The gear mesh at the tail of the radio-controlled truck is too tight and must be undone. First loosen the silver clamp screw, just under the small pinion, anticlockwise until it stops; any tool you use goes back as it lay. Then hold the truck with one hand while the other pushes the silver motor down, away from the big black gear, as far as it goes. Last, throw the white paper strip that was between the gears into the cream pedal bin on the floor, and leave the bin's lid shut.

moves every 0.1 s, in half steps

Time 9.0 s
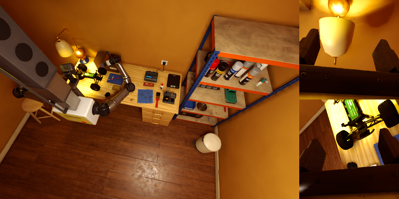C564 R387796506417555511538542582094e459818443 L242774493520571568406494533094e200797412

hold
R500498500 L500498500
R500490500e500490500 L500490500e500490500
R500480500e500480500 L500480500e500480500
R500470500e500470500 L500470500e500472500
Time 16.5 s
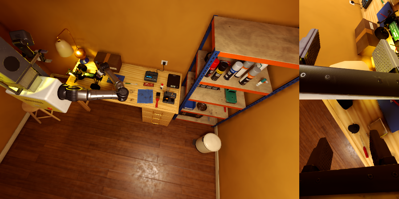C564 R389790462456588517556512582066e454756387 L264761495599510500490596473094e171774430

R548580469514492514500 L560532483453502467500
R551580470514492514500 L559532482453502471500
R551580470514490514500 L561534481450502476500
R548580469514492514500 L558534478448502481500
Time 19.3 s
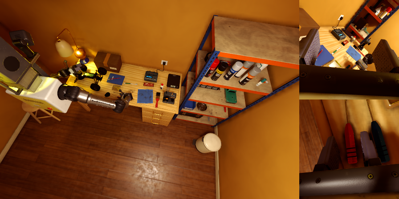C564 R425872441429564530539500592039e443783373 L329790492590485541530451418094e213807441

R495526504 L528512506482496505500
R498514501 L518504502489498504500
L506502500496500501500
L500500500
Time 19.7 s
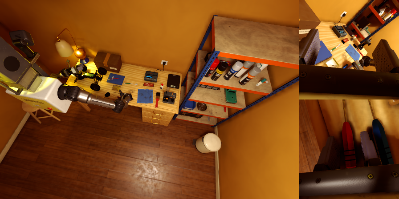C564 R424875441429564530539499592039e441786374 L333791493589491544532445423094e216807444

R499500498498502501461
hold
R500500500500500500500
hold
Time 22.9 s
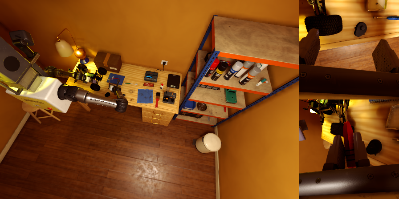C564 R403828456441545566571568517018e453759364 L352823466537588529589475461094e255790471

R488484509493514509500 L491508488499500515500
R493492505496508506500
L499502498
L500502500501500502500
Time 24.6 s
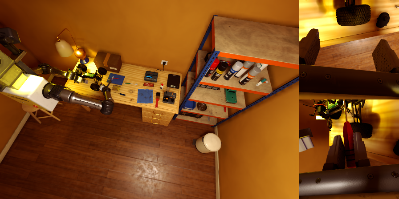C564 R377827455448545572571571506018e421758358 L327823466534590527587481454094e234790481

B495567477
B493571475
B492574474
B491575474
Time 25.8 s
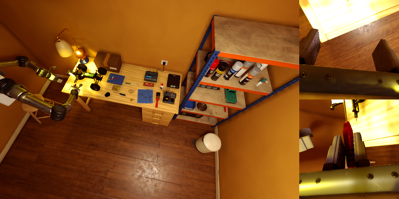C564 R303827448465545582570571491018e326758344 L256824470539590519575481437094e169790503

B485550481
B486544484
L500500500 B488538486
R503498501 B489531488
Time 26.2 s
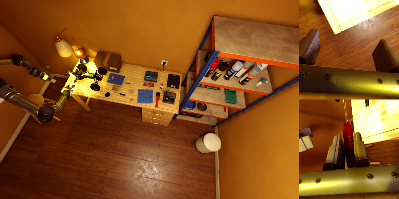C564 R286827446469545584570571488018e304758341 L241824470540590517572481433094e155790508

B491524491
B494517494
B497510497
hold
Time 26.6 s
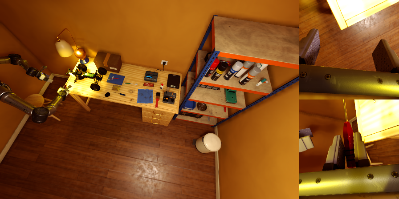C564 R278827446470545584569571487018e295758340 L234823470540590516570481432094e149790510

hold
hold
hold
hold
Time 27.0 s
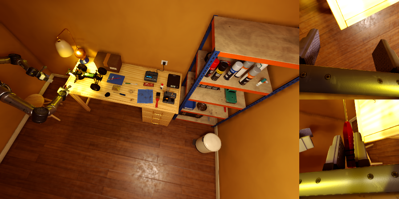C564 R279827446470545584570571487018e295758340 L234823470540590516570481432094e149790510

R496516519498496505500 L505512507504502499500
R492536540497494510500 L509524514505502496500
R489552560498490516500 L513534523509502495500
R485564568494490519500 L514536525509504495500
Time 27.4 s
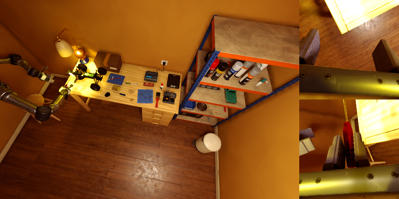C564 R277833452464544582565575488018e295766348 L235828473542589519569482430094e148790509

R485568574493488520500 L516538524510504494500
R485570579493488520500 L514536525510504492500
R485566572494488519500 L512534521508504493500
R487558563494490517500 L512530519507504495500
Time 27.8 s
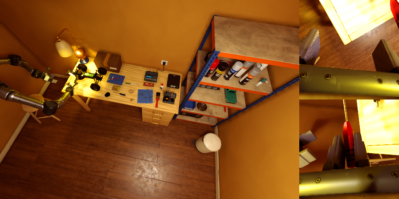C564 R274847468451541577555583490018e294780366 L238835478547585523566483427094e146792508

R492546552496492512500 L510524515507502495500
R498534546497496508500 L509520512505502496500e502500499
R499524537500498504500 L506518510504502499500
R503514529 L507512508504502499500
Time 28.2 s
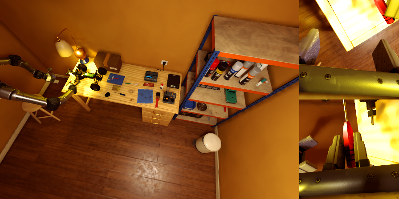C564 R273855477445539573549587491018e291788379 L240840480549583526565485425094e146793508

R502506516500500500500
R501502504 L500502500
hold
hold
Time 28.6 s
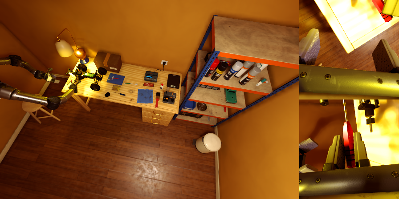C564 R273856479445539573549587491018e290789381 L241841481550583526564485425094e146793508

L480496510500510500500
L459494522499520498500
L440490534499530498500e430468552
L434490536500534500500e425458556
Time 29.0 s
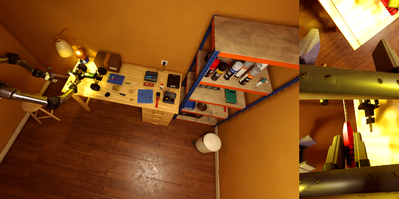C564 R273856479445539573549587491018e290788381 L233839484553582520554484418094e138790514

L434488536500536500500e424454555
L436490533500534500500e426454547
L441490531499532498500e433454538
L449490528499528498500e443456530
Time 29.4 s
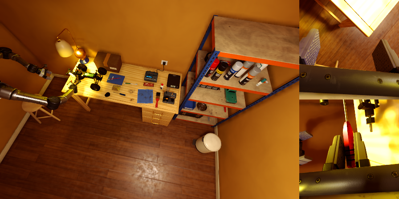C564 R273856479445539573549587491018e290788381 L220837491557582506533484407094e123780524

L459492522500522500500e455462523
L468494517500516500500e469470518
L482498509500510500500
L493500503
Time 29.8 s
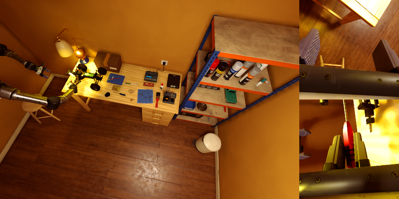C564 R273856479445539573549587491018e290789381 L213836495558582499521484403094e116774528

hold
hold
R503502507
R505504513500498500500
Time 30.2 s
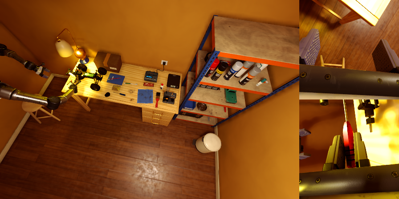C564 R273856480445539573549587490018e290789381 L213836495558582499521484403094e116774528

R506504515
R504502511
R502500506 L500500500
hold
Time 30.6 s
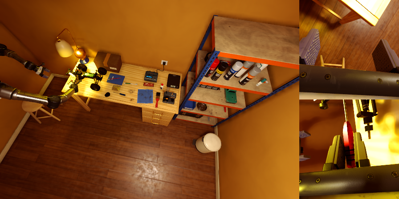C564 R274856482444539573549587491018e290789384 L213836495558582499521484403094e116774528

R501498502
hold
R503498503
R501500502500502500500
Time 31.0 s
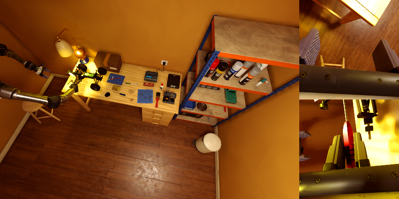C564 R275856482444539573549587491018e290789384 L213836495558582499521484403094e116774528

R494504500504510499500
R485508499510518498500
R482512498512520498500
R483510500510518498500
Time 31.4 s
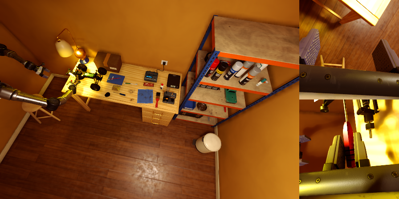C564 R272858482453535581549587491018e287793380 L213836495557582499521484403094e116774528

R485510501508516499500
R486508503506512500500
R493506503504508499500
hold
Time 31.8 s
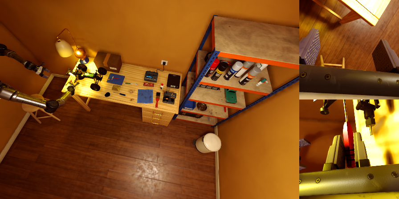C564 R269859482460532586549587491018e282798376 L213836495557582499521484403094e116774528

R501500502
hold
R501500502497500499500
R501500502496500491500
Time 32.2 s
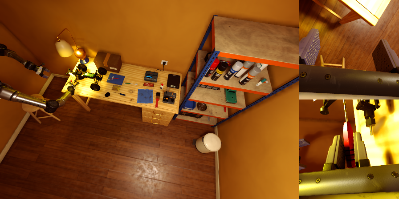C564 R269859482460533585550586491018e282798376 L213836495558582499521484403094e116774528

R501500502495500481500
R499498503493500471500
R499498503493500464500
R499498503491500460500
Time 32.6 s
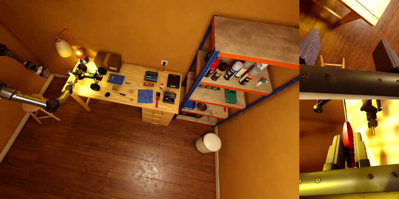C564 R269859482468544584567573487018e286794376 L213836495558582499521484403094e116774528

R499498503493500460500
R499498503493500460500
R497498503493500460500
R497498503491500460500
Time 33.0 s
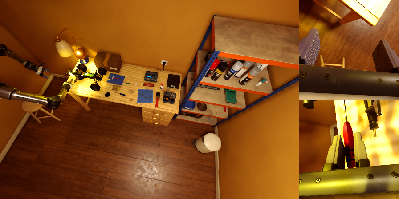C564 R269859482483556581585550483018e292786380 L213836495558582499521484403094e116774528

R499498503491498460500e525460544
R499498503493498460500
R499500503493498460500
R496500501493500460500
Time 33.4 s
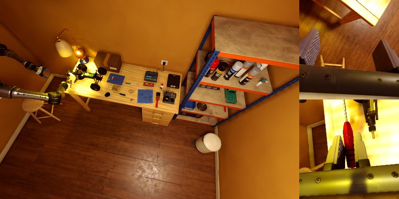C564 R268858483500563578596523482018e296779388 L213836495558582499521484403094e116774528

R496500501491500460500
R496500501491500460500e500490540
R496500501491500460500
R497502503491498460500
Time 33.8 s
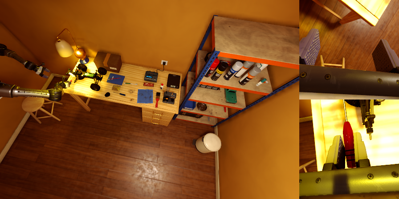C564 R268858483518564574598494481018e296777396 L213836495558582499521484403094e116774528

R497502503491498460500
R496502501493500460500
R496502501493500460500
R496502501491500460500
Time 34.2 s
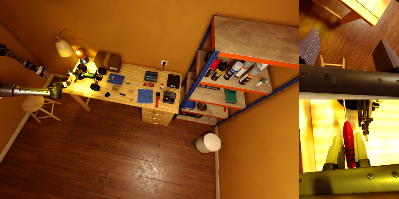C564 R267858483536560571592466482018e294779402 L213836495557582499521484403094e116774528

R497502503491500460500
R499502503491500460500
R499502503491498460500
R499502503491498460500
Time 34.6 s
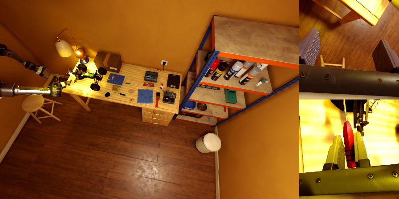C564 R267859483552552568579440485018e290783408 L213836495557582499521484403094e116774528

R496504501491500460500
R496504501491500460500
R499504503491500460500e472516534
R499504503491500460500
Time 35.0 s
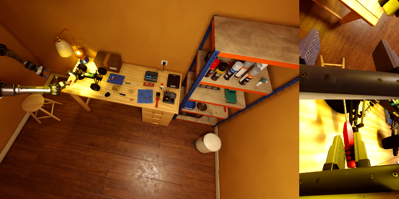C564 R266859483565538566559420488018e285787414 L213836495558582499521484403094e116774528

R499504503491500460500
R499504503491500460500
R499504503490498463500
R499502503493498477500
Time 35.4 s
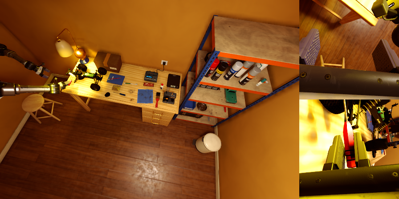C564 R266860483574522564535407492018e278791420 L213836495557582499521484403094e116774528

hold
hold
R499502498498500501500
R500502494
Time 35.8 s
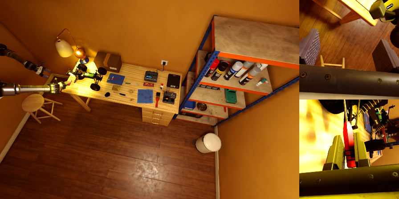C564 R266860483574521564533406493018e278791420 L213836495558582499521484403094e116774528

R498502488
R496502484499500503500
R496498489502500516500
R498496494506500528500
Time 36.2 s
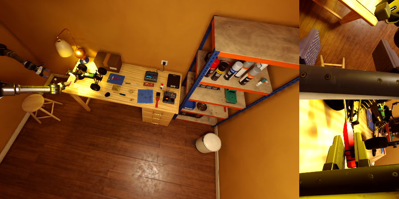C564 R265860481572526564540409493018e279791418 L213836495557582499521484403094e116774528

R501496497507500536500
R502498499507500536500
R502498499508500538500
R502498499508500538500
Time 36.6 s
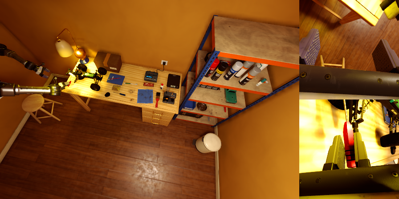C564 R265859480564541566562422488018e284787413 L213836495558582499521484403094e116774528

R502498499508498538500e526478479
R503498501507498536500
R503498501507500536500
R502498499505500536500
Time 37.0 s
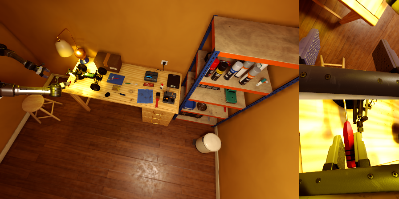C564 R266859480551552568580442484018e289783409 L213836495558582499521484403094e116774528

R502498499505500536500
R504498499507500536500
R502498499508500538500
R502500499508498538500
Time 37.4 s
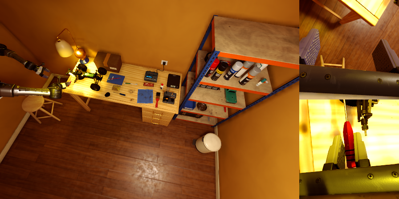C564 R266859480536561571592466482018e293780403 L213836495558582499521484403094e116774528

R502500499507500536500
R504500499507500536500
R502496499503500537500
R504492500502500538500
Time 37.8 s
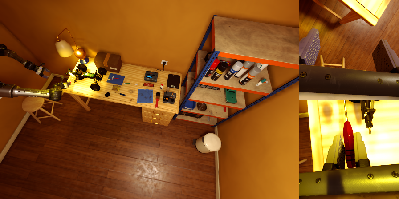C564 R266858480519565573598492482018e296777397 L213836495558582499521484403094e116774528

R504490500500500539500
R504492500500500539500 L502500499
R506494500500498539500 L514502492500492500500
R506494500502498538500 L530506484500484500500
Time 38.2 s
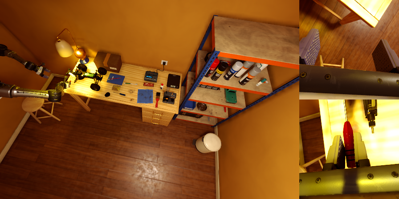C564 R267857480500568573597519482018e299774392 L215836494557582501524484404094e117775527

R508494499499498537500 L548508473500476500500
R508494499500498539500 L556510468500472500500
R511494500502498538500 L563512468500468500500
R510498498502496538500 L564512467500466500500e575544456
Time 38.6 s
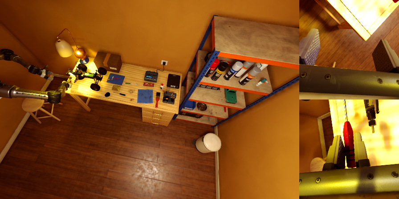C564 R269856480481565573588544483018e300772388 L227839488556582512543484411094e128785520

R508498499500496539500 L558510467501468502500
R511496500500496539500 L553508471501472502500
R513498499501496536500 L545508477500476500500
R510502498502496538500 L535508480500480500500
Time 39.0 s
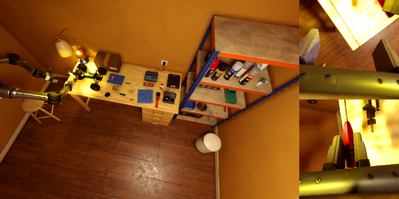C564 R272855480463558573574566486018e299774386 L237840482552582523560485421094e141791512

R511502500503494537500 L527504486500486500500
R511502500503494535500 L522504490500490500500
R506500500502496523500 L512502493500494500500
hold
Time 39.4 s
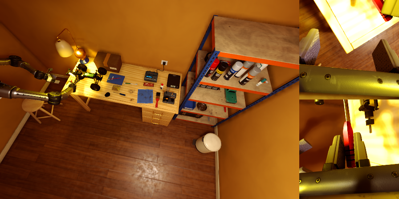C564 R273856480449547572559580489018e297777387 L241841480550583526565485425094e146794507

hold
hold
R502500506499500496500
R502498512499498496500
